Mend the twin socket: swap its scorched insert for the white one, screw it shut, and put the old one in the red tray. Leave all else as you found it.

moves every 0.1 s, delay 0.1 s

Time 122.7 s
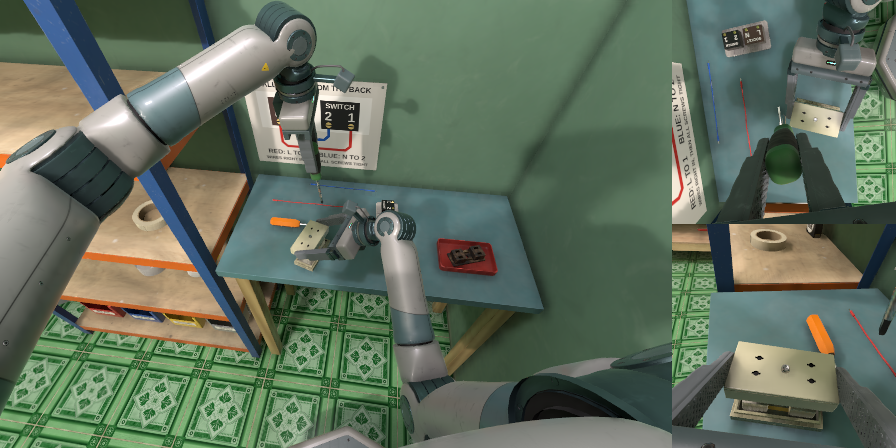C549 R484664378426558535543500590109e545655275 L488608382505599510490511401029e421560322 E483549

L492524484492500505500e503503500
L495516491
L498506495499500501500
hold
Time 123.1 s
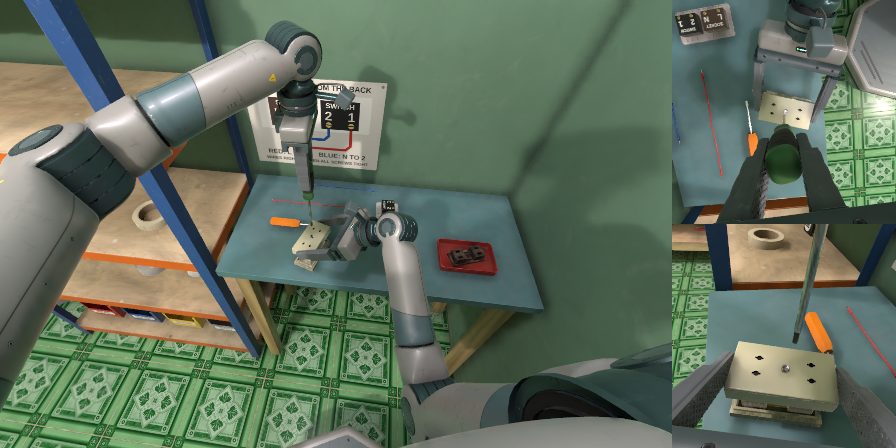C549 R484664378427558536544500590109e545655275 L485615378500600501490501400029e422561322 E483549

hold
hold
R499509499 L500514499
R498519499500499500500 L499529499
R498523499 L499539499
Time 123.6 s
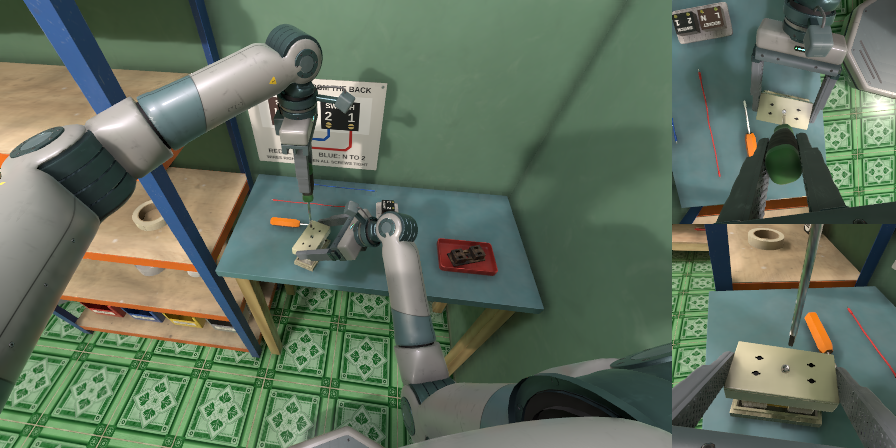C549 R484665378427558535544500590109e545655274 L485617377500600501490501400029e422563322 E483549

R499518499 L499536500500498500500
R500510499 L499524499500489500500
L500511499500480500500
L499502498500481500500
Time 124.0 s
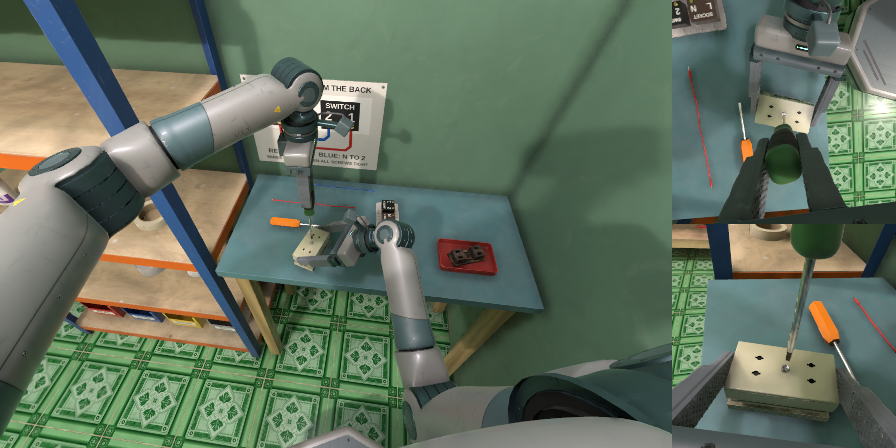C549 R484672378426558535543500590109e545656273 L485628378500600500497500400029e422569321 E483549

hold
hold
hold
hold
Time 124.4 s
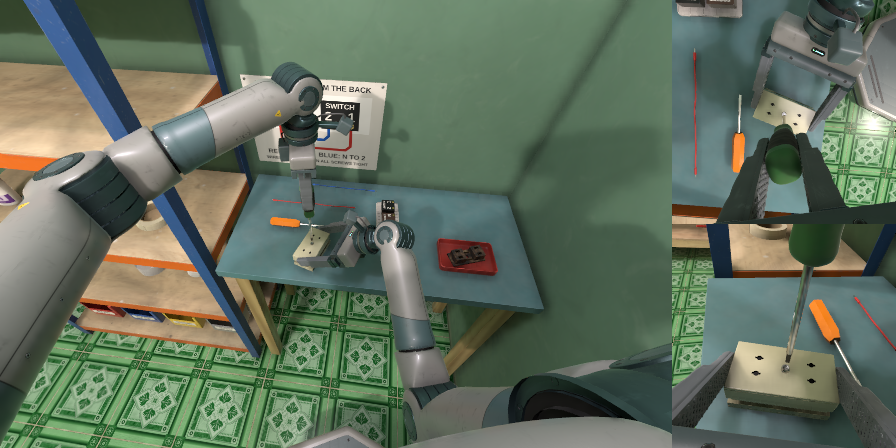C549 R484672378426558535543500590109e545656273 L485629378500600500510500401029e422569321 E483549

hold
R500499499
R500500499
R500501499
R500502499
hold
R500501499
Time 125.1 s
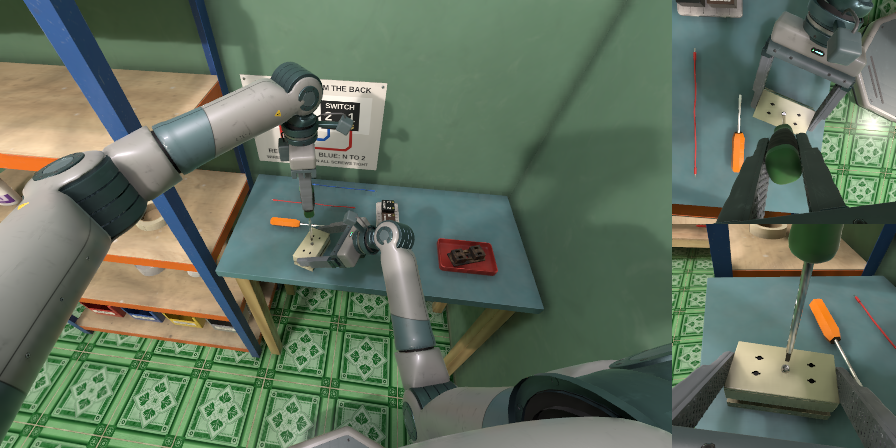C549 R484672378426558535543500590109e545656273 L485629378500600500510500401029e422569321 E483549

R500501499
R500502499
R500503499
R500504499 L500499499
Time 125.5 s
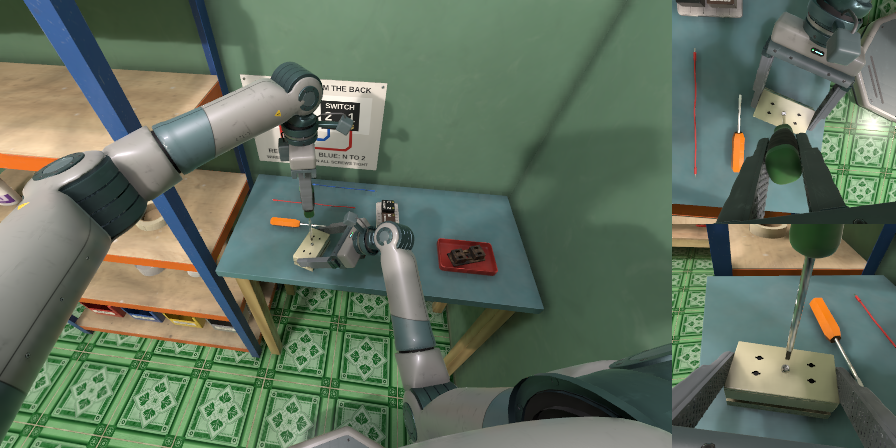C549 R484673378426558535543500590109e545656273 L485629378500600500510500401029e422569321 E483549

R500499499
hold
hold
R500499499500500500500
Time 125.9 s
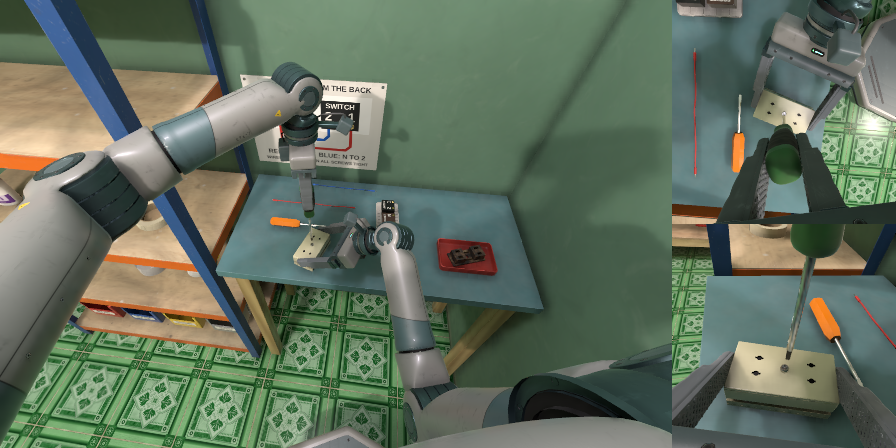C549 R484673378426558535543500590109e545656273 L485629378500600500510500401029e422569321 E483549

hold
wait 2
R500498498
hold
R499499498
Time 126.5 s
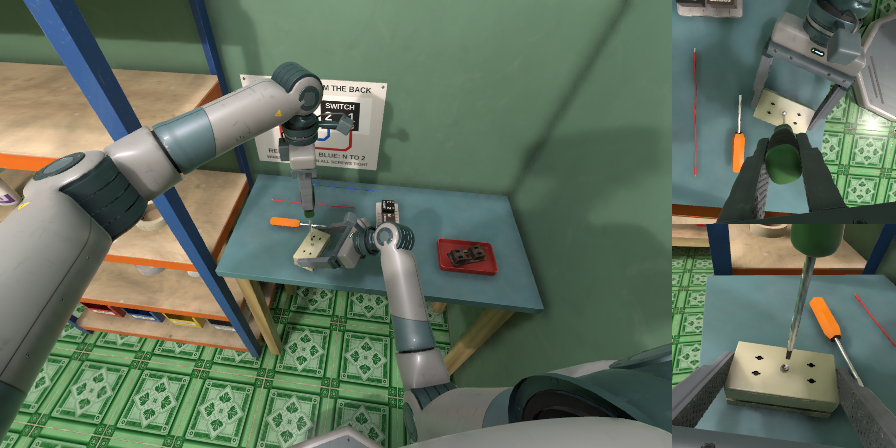C549 R484673378426558535543500590109e545656273 L485629378500600500510500401029e422569321 E483549

hold
R499502499
R500503499
R500504499
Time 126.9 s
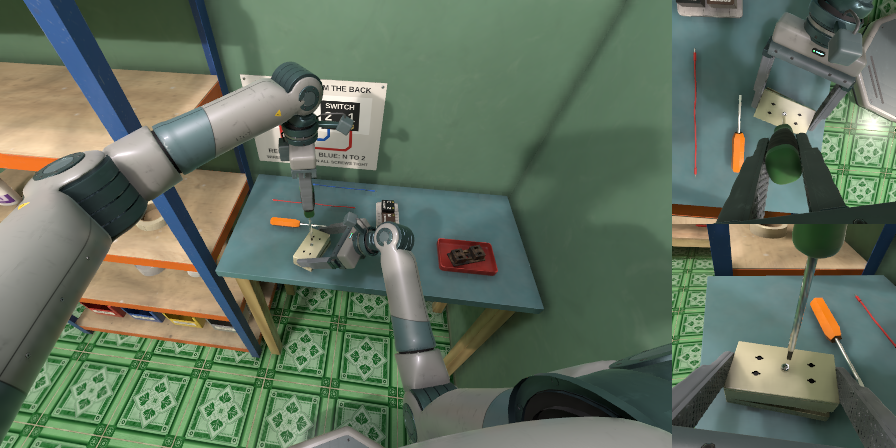C549 R484673378426558535543500590109e545656273 L485629378500600500510500401029e422569321 E483549

R500499499
hold
hold
hold
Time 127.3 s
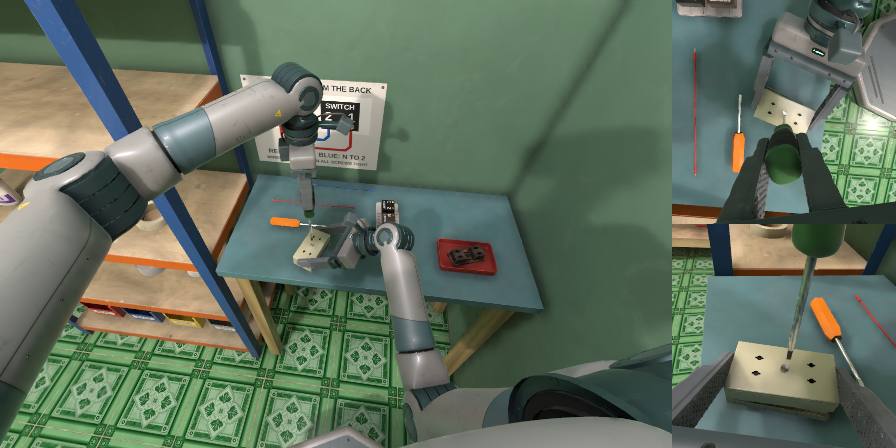C549 R484673378426558535543500590109e545656273 L485629378500600500510500401029e422569321 E483549

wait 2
R500499499
R500498500
R501498500
R501499500
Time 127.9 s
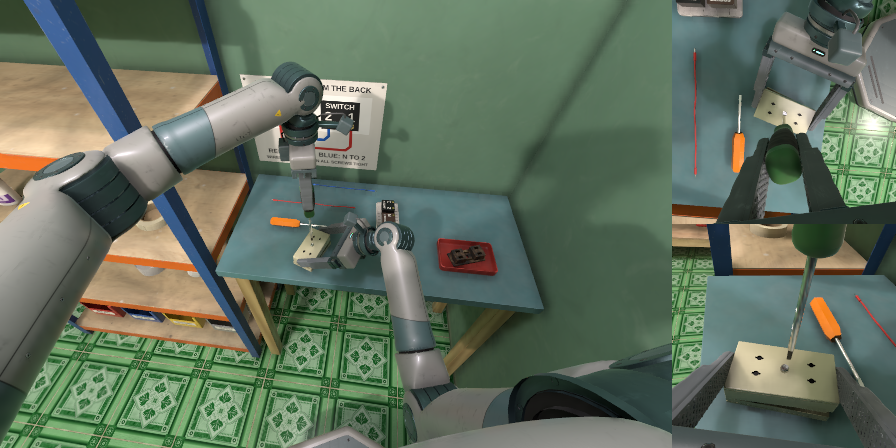C549 R484673378426558535543500590109e545656273 L485629378500600500510500401029e422569321 E483549

R500500499
R500501499
R500502499
R500504499
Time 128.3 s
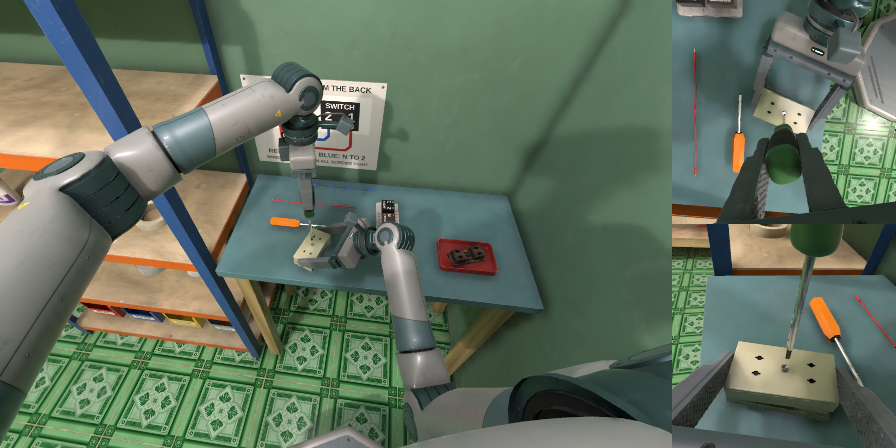C549 R484673378426558535543500590109e546656273 L485629378500600500510500401029e422569321 E483549

R500499499
hold
hold
hold
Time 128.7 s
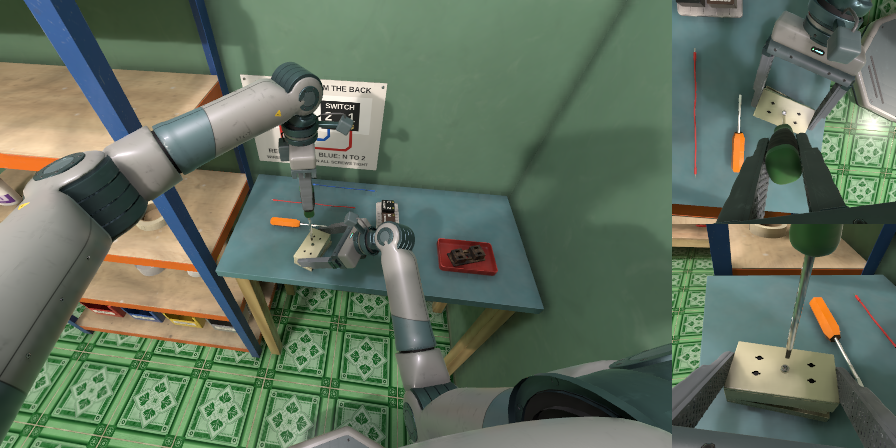C549 R484673378426558535543500590109e546656273 L485629378500600500510500401029e422569321 E483549

hold
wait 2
R499498499500499499500
hold
R499499499
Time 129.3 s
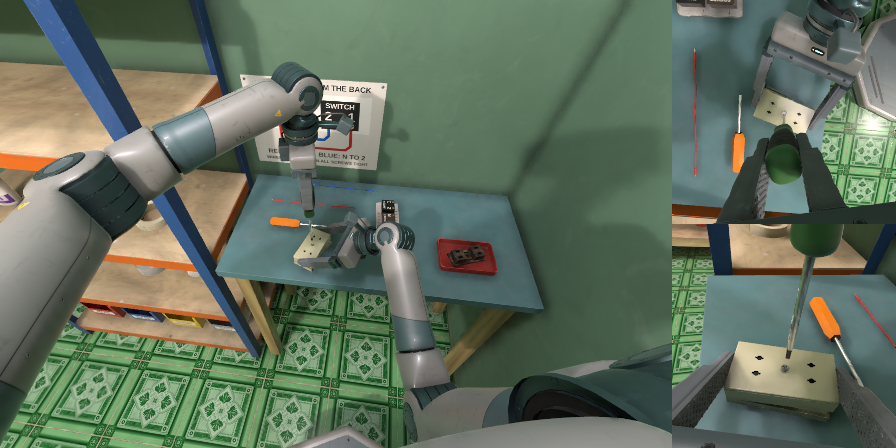C549 R484673378426558535542500591109e546656273 L485629378500600500510500401029e422569321 E483549

hold
R500501498
R500502498
R500503498
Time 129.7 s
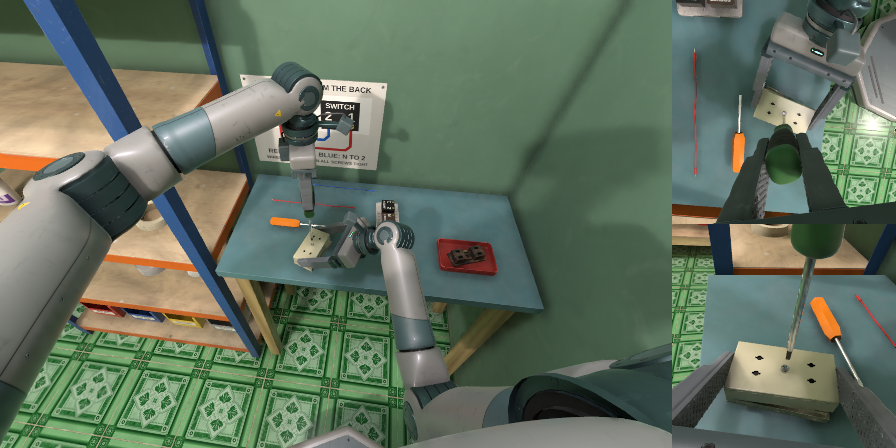C549 R484673378426558535542500591109e546656273 L485629378500600500510500401029e422569321 E483549

R500504499
R500499499
hold
hold
hold
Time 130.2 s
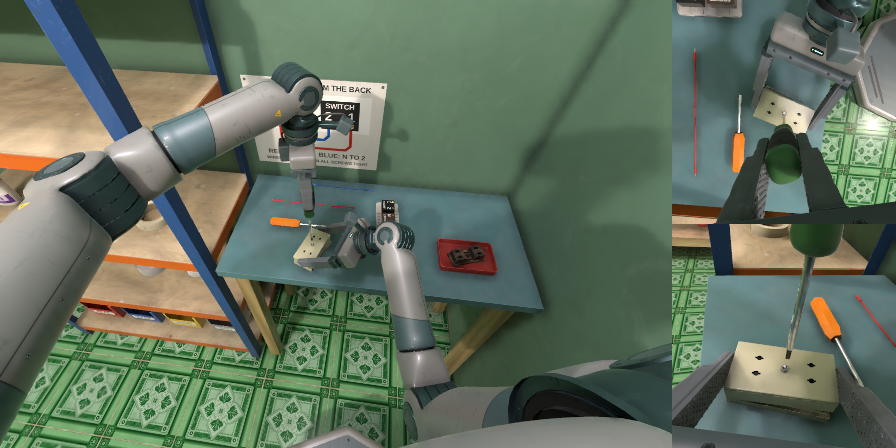C549 R484673378426558534542500591109e546656273 L485629378500600500510500401029e422569321 E483549

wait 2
R499499499
R499499499500501500500
R498498499
R498499499
R499500499
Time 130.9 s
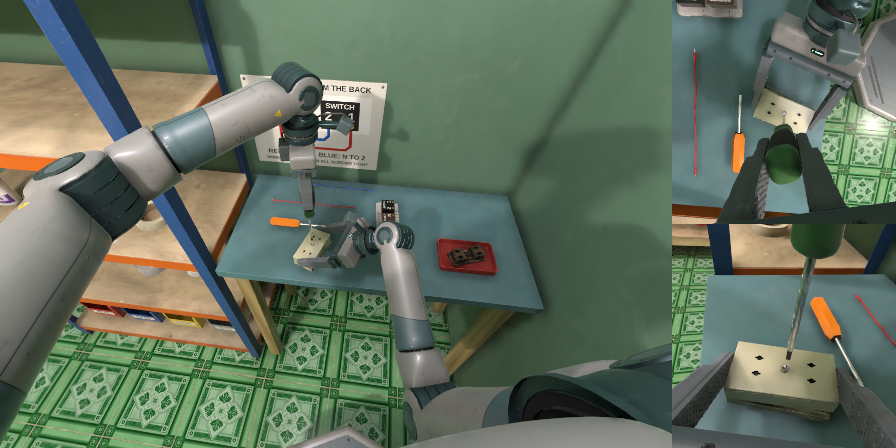C549 R484673378427558535543500590109e545656273 L485629378500600500510500401029e422569321 E483549

R500501499
R500502499
R500504499
R500499499500500500500
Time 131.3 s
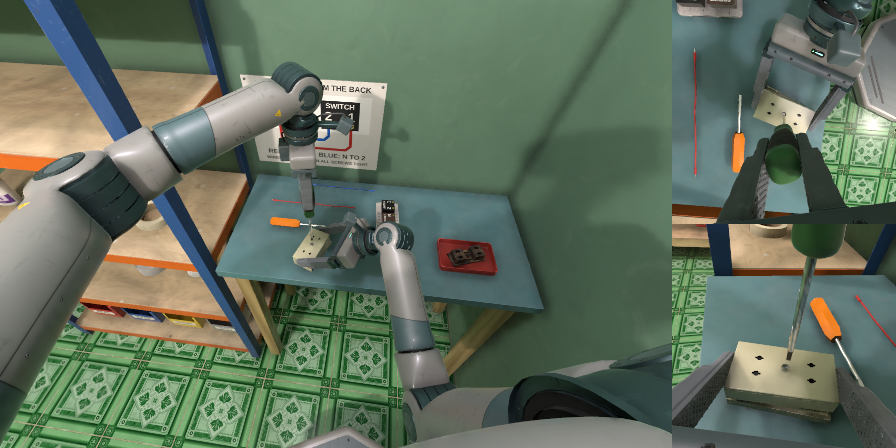C549 R484673378426558535543500590109e545656273 L485629378500600500510500401029e422569321 E483549

hold
hold
hold
hold
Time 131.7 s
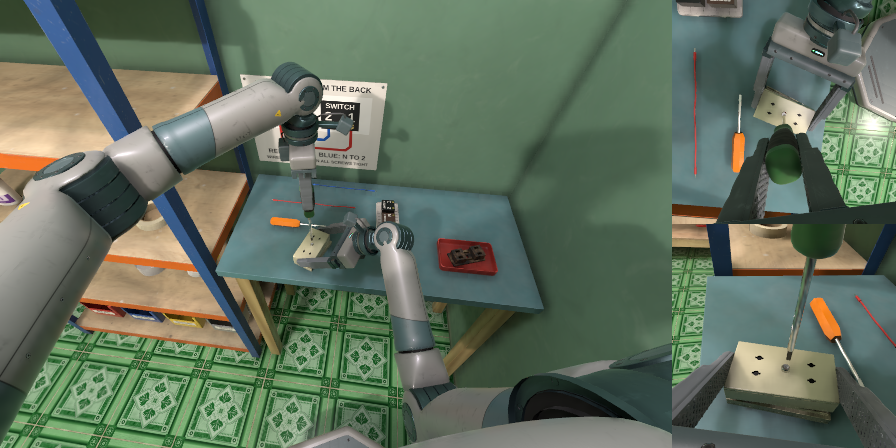C549 R484673378426558535543500590109e545656273 L485629378500600500510500401029e422569321 E483549

hold
hold
R500498498500500499500
R501498498
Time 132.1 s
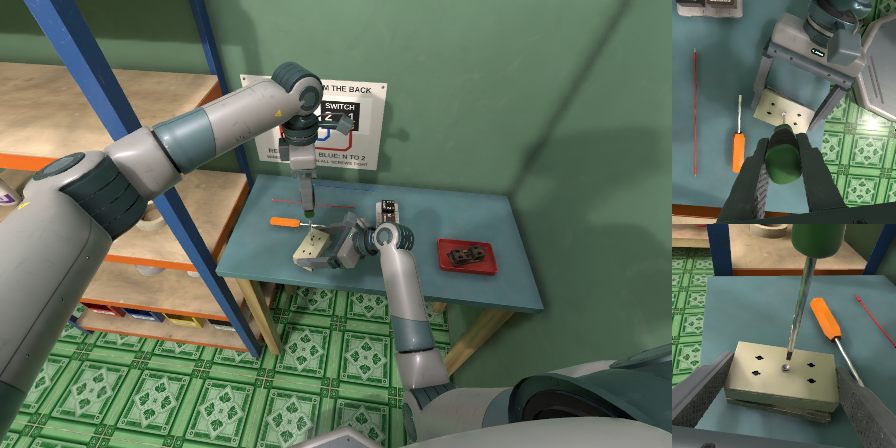C549 R484673378426558535543500590109e545656273 L485629378500600500510500401029e422569321 E483549

R501499498
R501500499
R500501499
R500502499
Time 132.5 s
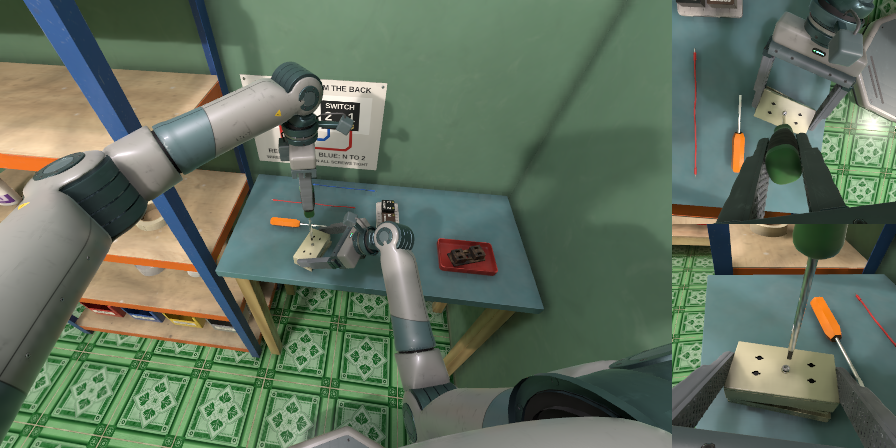C549 R484673378427558535543500590109e545656273 L485629378500600500510500401029e422569321 E483549

R500503499
R500504499
R500499499
hold
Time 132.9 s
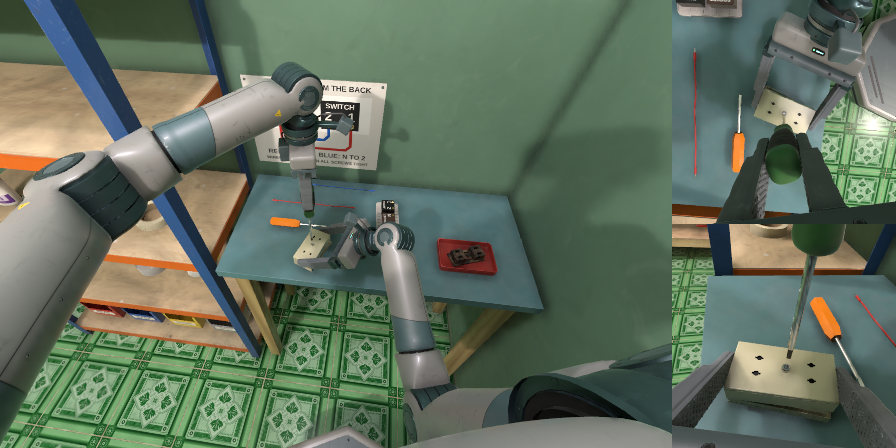C549 R484673378426558535543500590109e545656273 L485629378500600500510500401029e422569321 E483549

hold
hold
hold
hold
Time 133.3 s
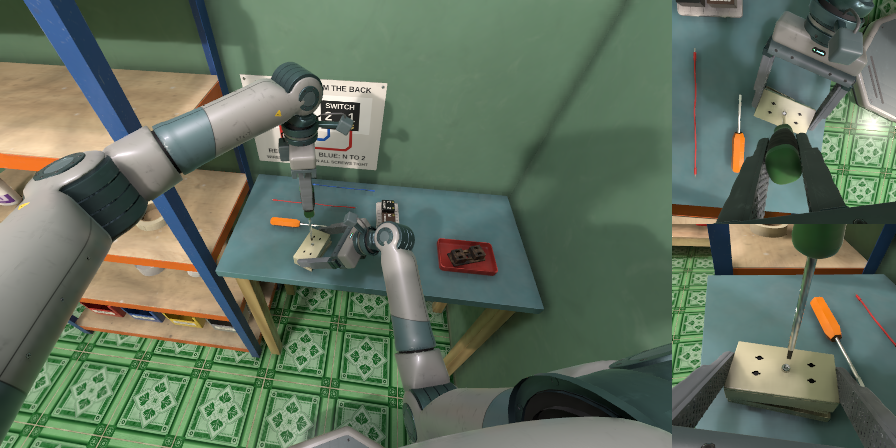C549 R484673378427558535543500590109e545656273 L485629378500600500510500401029e422569321 E483549

R499499500
hold
R499499501
hold
